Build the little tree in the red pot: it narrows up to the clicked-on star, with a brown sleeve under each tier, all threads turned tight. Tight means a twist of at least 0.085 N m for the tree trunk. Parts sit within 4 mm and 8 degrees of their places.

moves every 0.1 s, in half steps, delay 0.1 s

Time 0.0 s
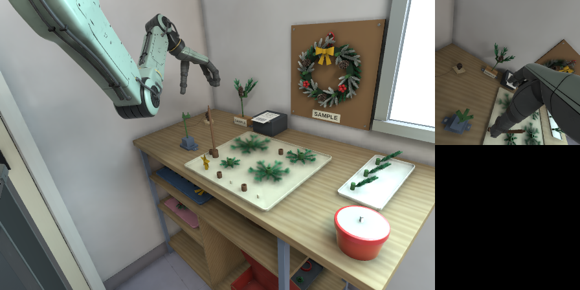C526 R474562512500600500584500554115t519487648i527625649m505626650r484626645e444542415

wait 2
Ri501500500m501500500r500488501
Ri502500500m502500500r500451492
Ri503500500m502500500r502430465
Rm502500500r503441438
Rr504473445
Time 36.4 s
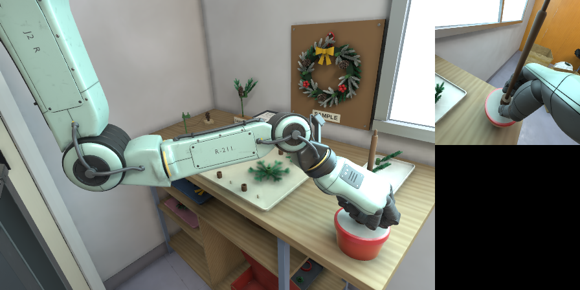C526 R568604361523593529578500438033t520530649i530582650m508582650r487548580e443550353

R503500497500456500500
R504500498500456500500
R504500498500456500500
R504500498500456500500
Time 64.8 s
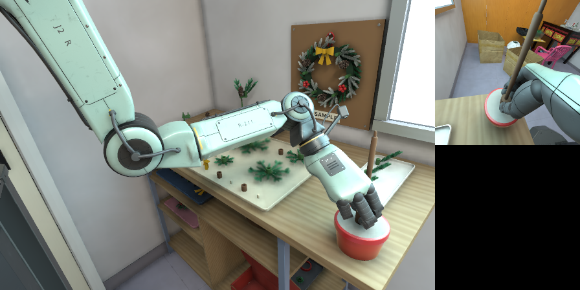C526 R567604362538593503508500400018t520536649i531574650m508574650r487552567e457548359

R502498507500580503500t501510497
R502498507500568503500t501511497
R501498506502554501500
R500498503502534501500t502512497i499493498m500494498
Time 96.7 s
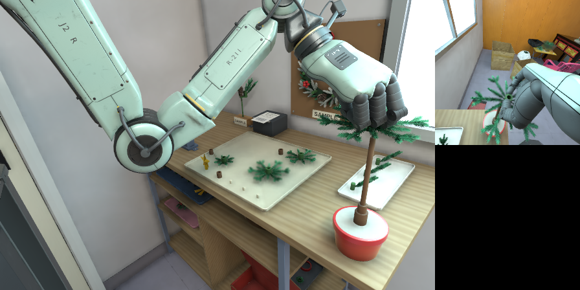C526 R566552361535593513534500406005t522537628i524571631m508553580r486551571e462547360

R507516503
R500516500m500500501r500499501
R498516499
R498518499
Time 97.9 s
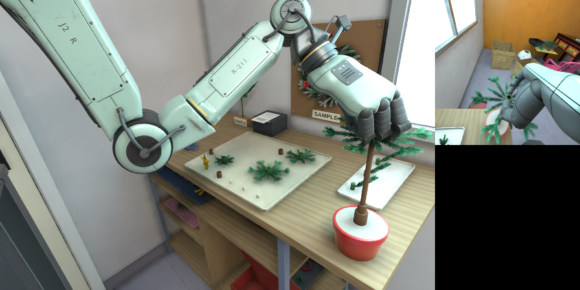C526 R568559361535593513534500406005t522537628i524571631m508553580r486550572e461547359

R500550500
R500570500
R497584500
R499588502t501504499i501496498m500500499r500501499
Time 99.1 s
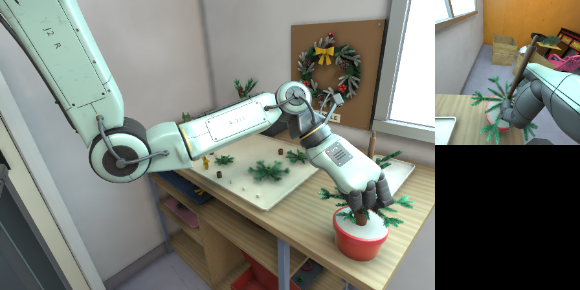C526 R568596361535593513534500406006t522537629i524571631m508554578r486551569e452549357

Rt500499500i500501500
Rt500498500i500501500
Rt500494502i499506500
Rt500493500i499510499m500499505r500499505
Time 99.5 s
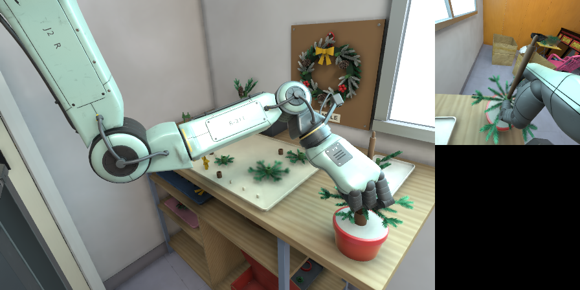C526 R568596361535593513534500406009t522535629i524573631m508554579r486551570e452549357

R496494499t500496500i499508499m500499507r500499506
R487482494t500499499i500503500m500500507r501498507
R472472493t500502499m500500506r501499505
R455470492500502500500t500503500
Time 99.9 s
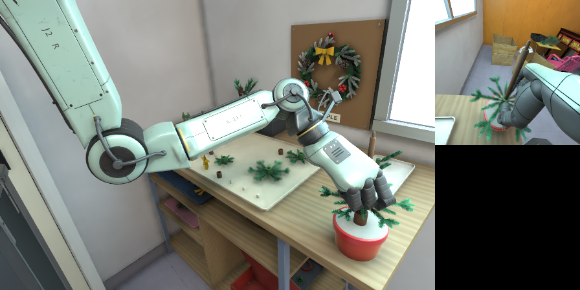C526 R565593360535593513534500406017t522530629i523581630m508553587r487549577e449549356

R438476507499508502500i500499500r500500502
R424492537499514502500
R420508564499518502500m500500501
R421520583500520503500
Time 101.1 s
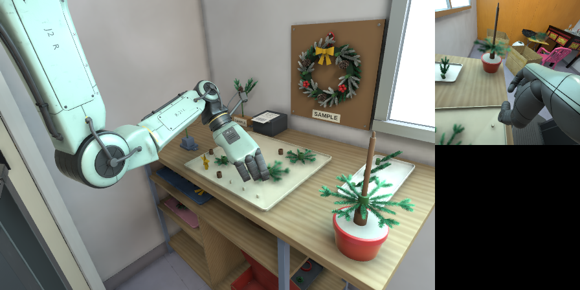C526 R516602405533594509531499405014t522533629i523580630m508553590r487549579e439550354

R422528594502454504500
R427526588502448504500
R432524581501444506500
R441524571499442504500
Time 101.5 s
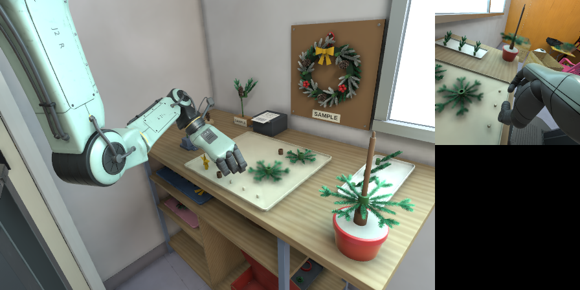C526 R499607425526595519561499421014t522533629i523580630m508553590r487549579e439550354

R448526561500444503500
R453534555500446503500
R462540547502454501500
R477542528502472501500
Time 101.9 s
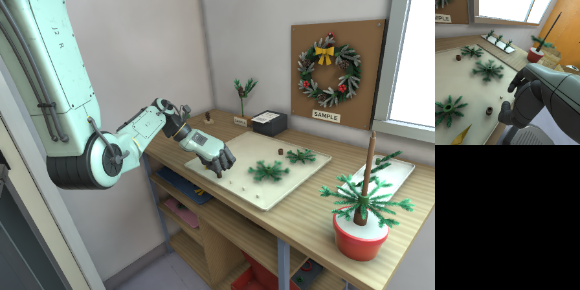C526 R488614438515595526587499451014t522533629i523580630m508553590r487549579e438550351

R490534512502486501500
R496518505
hold
R500500500502500501500
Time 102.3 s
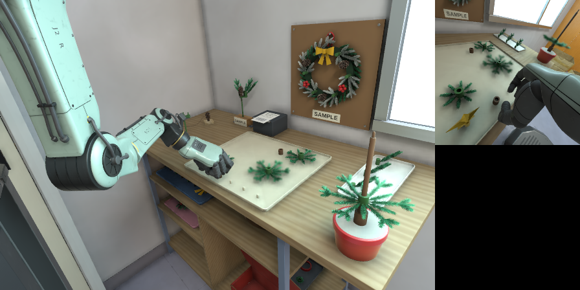C526 R486620441513595527592499460014t522533629i523580630m508553590r487549579e438550350

hold
hold
R502510510500504500500
R505520519500508500500
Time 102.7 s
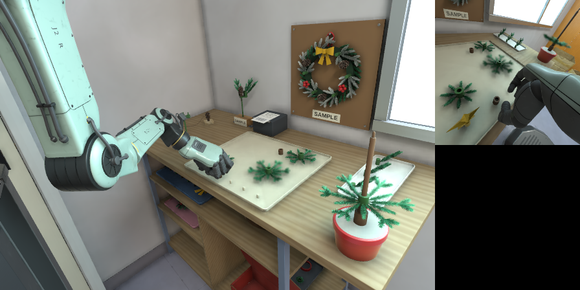C526 R486620441512595528591500459014t522533629i523580630m508553590r487549579e438550350

R506526528500512500500
R506532528500512500500t500501500i500498500
R505530519t500504500i500495500
R504522511499502502500
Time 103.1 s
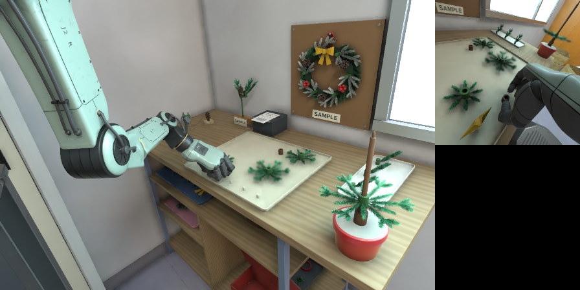C526 R487627447515595527588500452012t522534629i523578630m508553590r487549579e439550360

R502510504t500504499i501495500
R500502500i501495500
Rt500502500i501495500
Rt500502500i500495500
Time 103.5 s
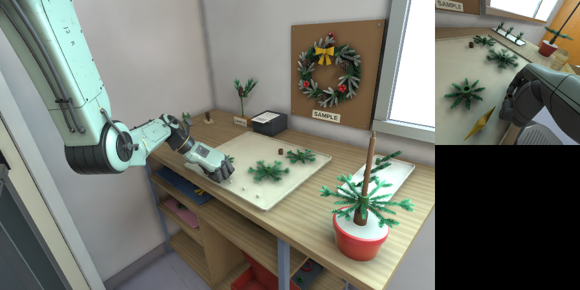C526 R488628447514595527588500452005t522538628i524573631m508553590r487549579e440550362

Rt500502500i499500500
Rt500499500i500499499
Rt500501499i501496498m500500498r500500499
Rt500503498i501494497m500499496r500500496
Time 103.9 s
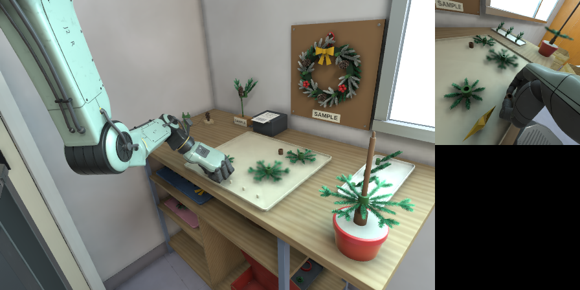C526 R488628447514595527588500452005t522538629i524572631m508553590r487549579e439550362

Rt500504498i501494497
Rt500505498i501493497m500500496r500500496
R499498502m500500496r500500497
R499484502m500500496r500500497
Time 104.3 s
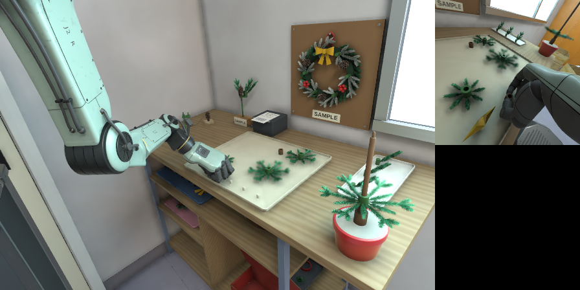C526 R488628447514595526588500452003t522539628i524571631m508552585r487549575e439550362

R502468501m500500496r500500497
R509454495501502498500m500500496r500501497
R521444486501506498500m500500496r500501497
R547438473500510500500
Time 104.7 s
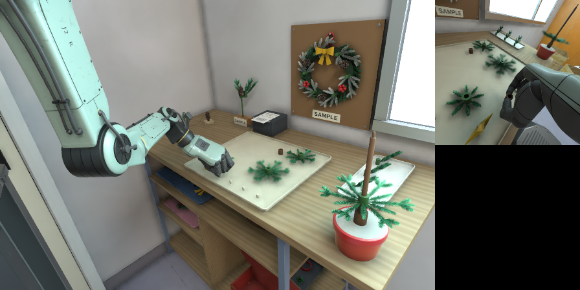C526 R490619446515595527587500450003t522539628i524570631m508552579r487549570e439550359

R568434463500514500500m500501497r500501498
R583436454498516499500
R589438446498518499500
R589438440498520499500m500501499r499502499
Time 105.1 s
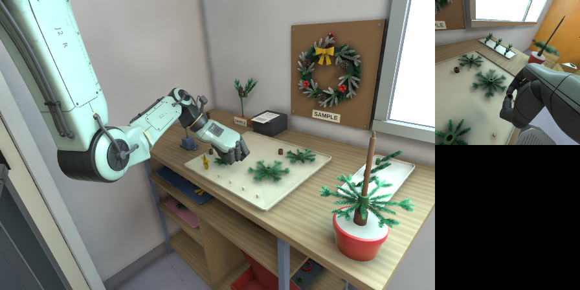C526 R505606438517595525582501442003t522539628i524570631m508553576r487550569e439550356

R587438436498520499500
R584440434498520499500
R581438431500520497500
R577438426500520497500
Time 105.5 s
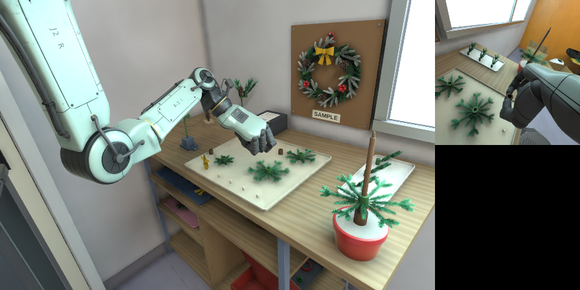C526 R523593423520595522572501431004t522539628i524570631m508554575r486552568e441550356

R574438424498520499500
R571438421498520499500
R571438418498520499500
R568436416497522497500
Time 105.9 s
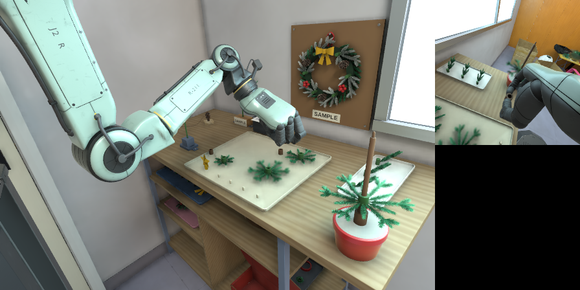C526 R539579406523595520562501421004t522539628i524570631m508554575r486552568e444550358

R563436415497522497500
R560438412498520499500
R555438409498520499500
R548440402498520499500
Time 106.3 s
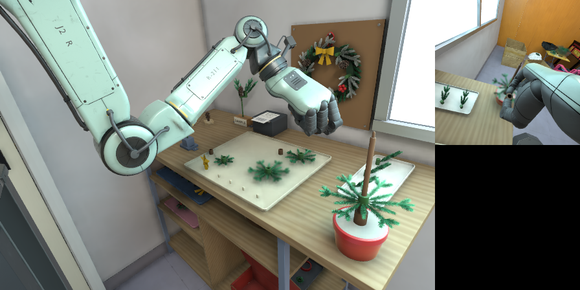C526 R553565387526595516549501413004t522539628i524570631m508554575r486552568e452549361

R540442402498518499500
R533450408498518499500
R528462420498516499500
R519484444497510500500
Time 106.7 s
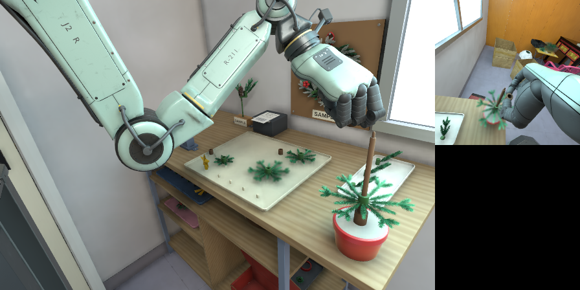C526 R562553364528595512536501407004t522539628i524570631m508554575r486552568e463547361

R509502469497506500500
R504506488
hold
hold
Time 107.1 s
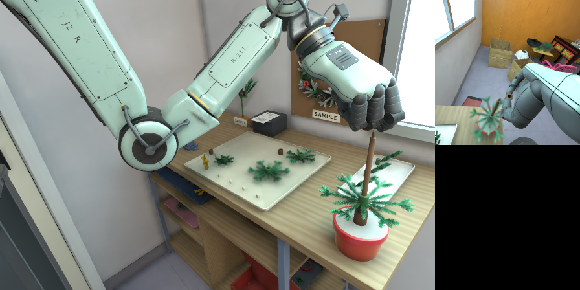C526 R563553359528595510534500406004t522539628i524570631m508554575r486552568e464547360

hold
hold
R518506507
R534512512
R527514508
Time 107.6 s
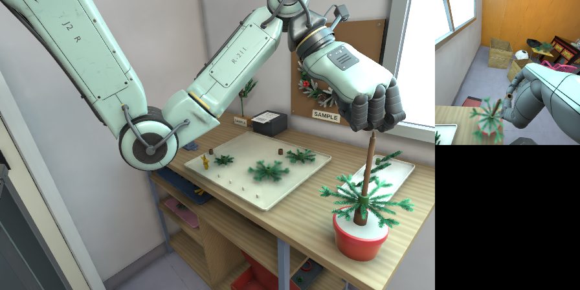C526 R565554360528595510534500406004t522539628i524570631m508554575r486552568e465546360

R510516503
R500516500
R496514499
R497516500
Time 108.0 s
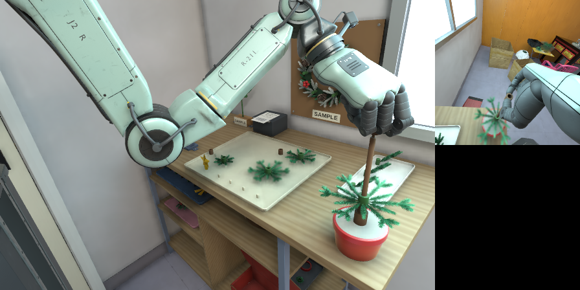C526 R568557361528595510534500406004t522539628i524570631m508554575r486552568e466546361

R500518500
hold
hold
hold
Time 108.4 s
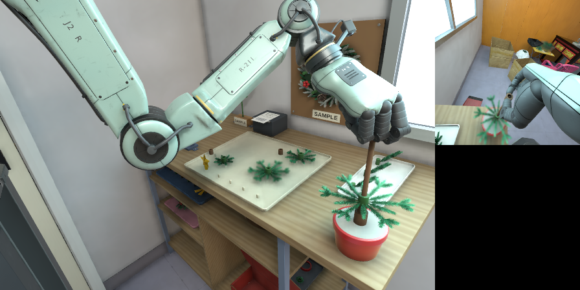C526 R568560361528595510534500406004t522539628i524570631m508554575r486552568e464546360

R500500500
R500500500
R500508500
R500520500
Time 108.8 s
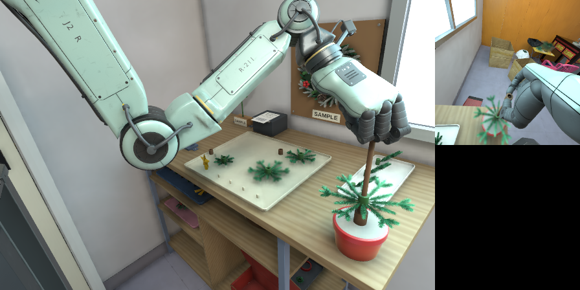C526 R568561361528595510534500406004t522539628i524570631m508554575r486552568e464546360

R500540500
R500560500t501505499
R500574500
R500578500
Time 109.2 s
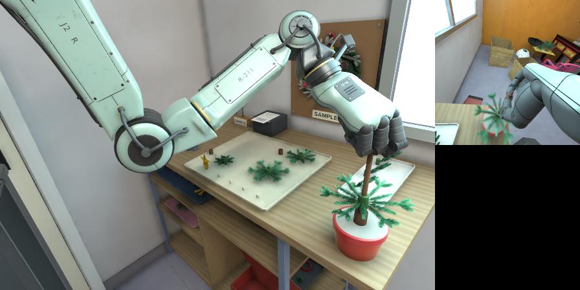C526 R568569361528595510534500406004t522539628i524570631m508554575r486552568e461547359

R498576499
R498572499
R500560500
R499544502
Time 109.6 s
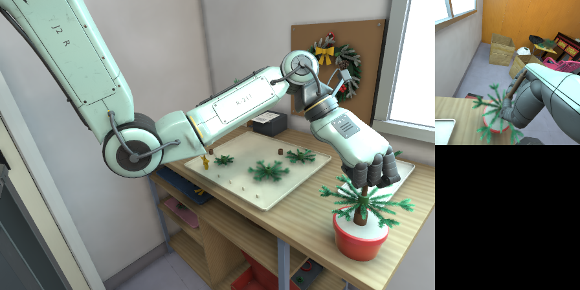C526 R568586361528595510534500406004t522539628i524570631m508554575r486552568e457548358

R499526502t501502499i501497499
R500510500t500499500i500499500
Ri500501500
Rt500499500
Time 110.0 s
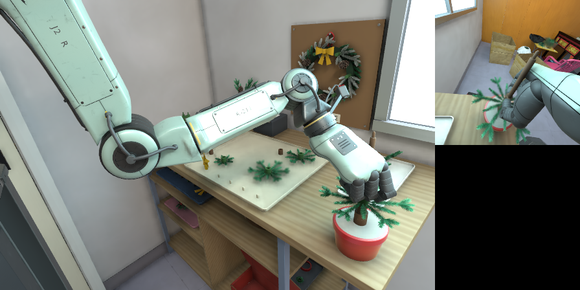C526 R568592361528595510534500406005t522538629i524570631m508554575r486552568e456548358

R500500500t500499500i500501500
Ri500501500
Rt500494501i499506499m500500501r500500501
Rt500494500i499509499m500499506r500498505
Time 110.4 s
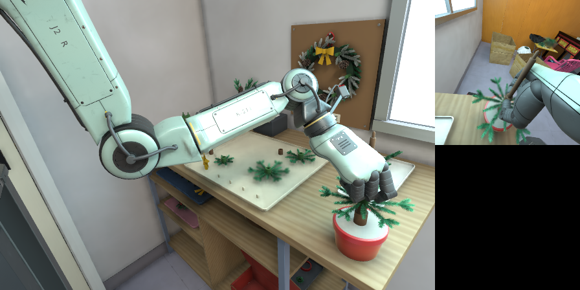C526 R568592361528595510534500406007t522536629i524572631m508554575r486552568e456548358

R498498499t500496500i499507500m500499507r500499506
R491488495t500500499m500500507r500499506
R481476495m500500507r501499506
R465468495t500501500m500500506r501498505
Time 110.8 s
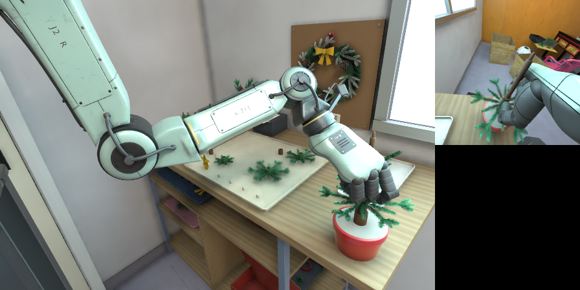C526 R567591361528595510534500406016t522532628i523580631m508553583r486551574e455549358

R448468502m500499505r500498504
R443480536501502498500r500499502
R449494577
R456506606500498500500
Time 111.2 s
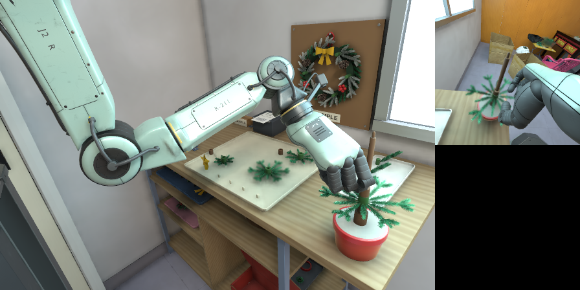C526 R556585366530595510533500406015t522532629i523580631m508552589r487548579e447550356

R462518618501492498500
R467530622501482498500
R466536619501474498500
R465542618503464500500
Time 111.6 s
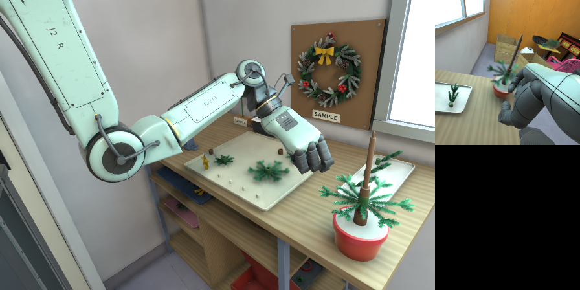C526 R548589391530595513541499409014t522532629i523580631m508552589r487549579e446550358

R466548616503456500500
R468552610503450500500
R472552606504446501500
R473548594506442499500
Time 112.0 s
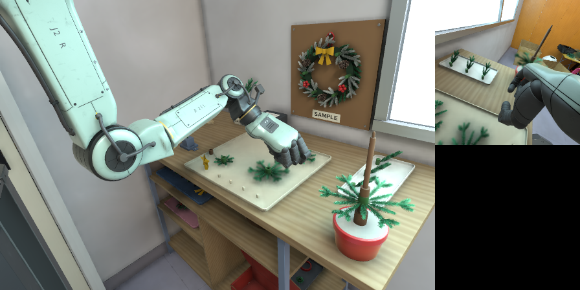C526 R540600415525594522568499427014t522532629i523580631m508552589r487549579e444550359

R477540579504442498500
R483532563503442500500
R488524550504442501500
R492516535504444501500
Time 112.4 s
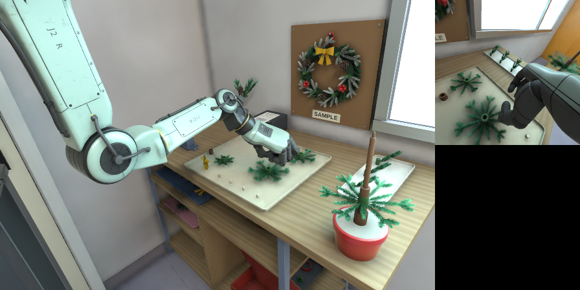C526 R535608432513594532593500462014t522532629i523580631m508552589r487549579e442550357

R496510525504446498500
R497508516504450498500
R500508510503454500500
R501508508502456501500
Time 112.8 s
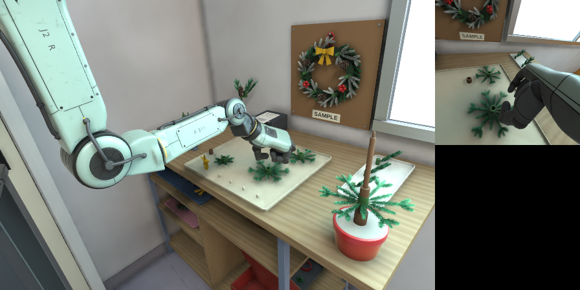C526 R534610437500593536600500501014t522532629i523580631m508552589r487549579e440550355

R502514507502458501500
R502520507503458500500
R501526506503468500500
R500532503501480498500
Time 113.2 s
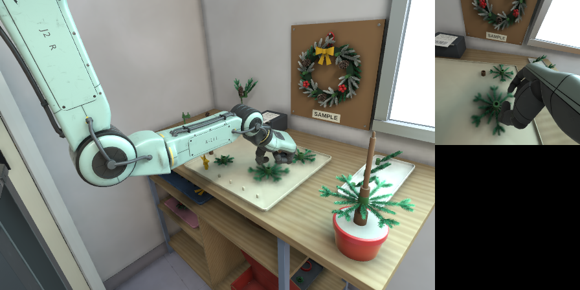C526 R534614439488593535595500532014t522532629i523580631m508552589r487549579e443550356

R500526500
R500510500500498500500
hold
R500500500
hold
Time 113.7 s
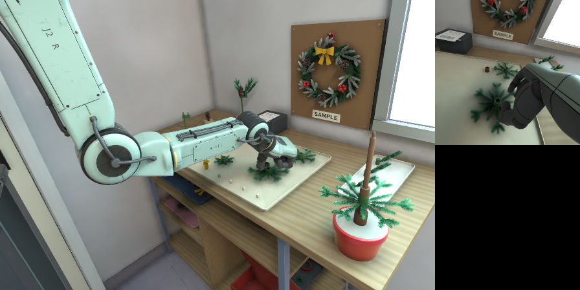C526 R533618439486593534593500537014t522532629i523580631m508552589r487549579e445550357

hold
R495508509
R490520515
R488528521
R488532521t500502500i500498500
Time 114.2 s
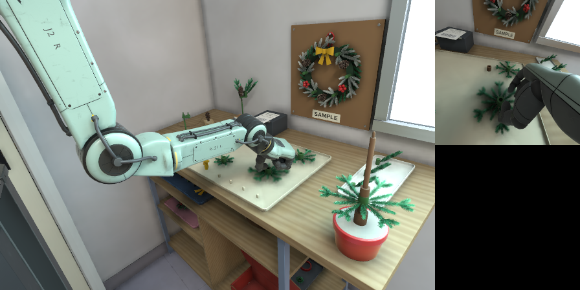C526 R532621441486593534593500537014t522532629i523580631m508552589r487549579e445550357

R490530515t500505500i501495500
R494522511i501495500
R499512504i501495500
Rt500502500i500495500
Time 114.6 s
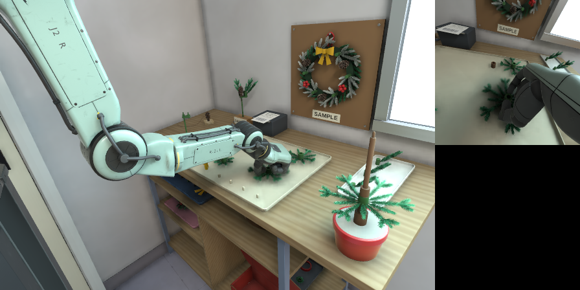C526 R530626445486593534593500537008t522537629i524575631m508552589r487549579e447549359

R498502499t500496500i500495500
Rt500496500i500495500
Rt500500499i500499499
Rt500505498i500498498m500500497r500500498
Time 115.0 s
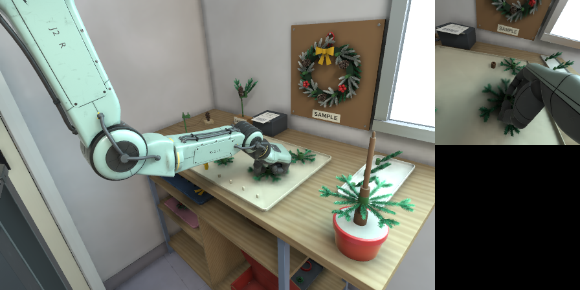C526 R531626445486593534593500537008t522534628i524570630m508552589r487549579e447549359

Rt501507498i501497498m500500496r500500496
Ri501496498
Rt500503500i500496499m500500496r500500497
Rt500501500i500498499m500500496r500500497
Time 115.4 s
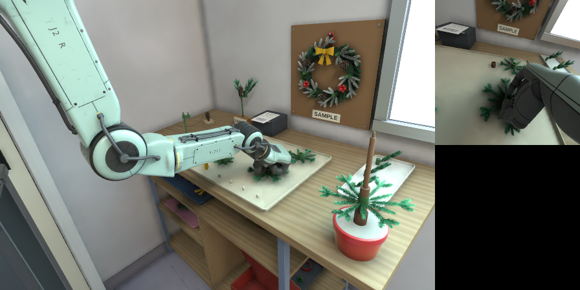C526 R530626444486593534593500537005t523537628i525571630m508552585r487549576e447549359

R500498500m500500496r500500497
R500484500i501497499m500500497r500501497
R500466500m500501498
R502450494500504500500i500497499r500501499
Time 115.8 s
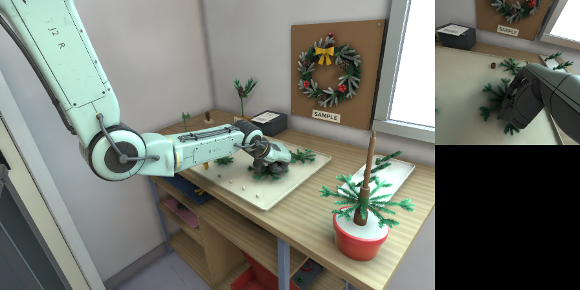C526 R530624444486593534593500537005t523537628i524571630m508552581r487549572e446550359

R506436487500508500500
R513418472500514500500
R517402457500522500500t500502499
R518394448500528500500t500503499i501496498m500500499r500501499
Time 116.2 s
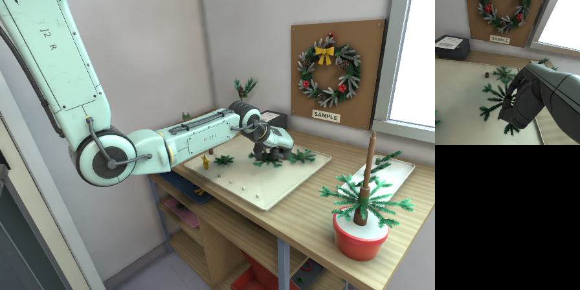C526 R532608440489593535596500529006t522537628i524571630m508553580r487550571e443550356

R521390442500532500500m500500498r500501498
R523392439499534502500t500504499i501495498m500500497r500501497
R527394434499536502500t500505498
R526402429499540502500m500501498
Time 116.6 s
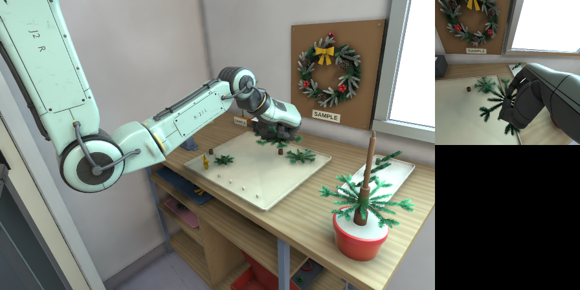C526 R537584427498593537600500505005t522537628i524571630m508553577r487551569e438550353

R528406423499542502500t501506498i501493497r500501499
R532410415500546500500
R534416412500548500500
R535424408497552500500
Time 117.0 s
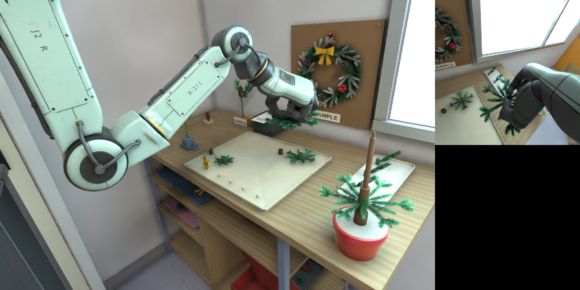C526 R544564409511592537596500472005t522537628i524570631m508554576r487552568e440550354

R538432405497554500500
R540440402499556502500
R539448400499556502500
R539462400497556500500
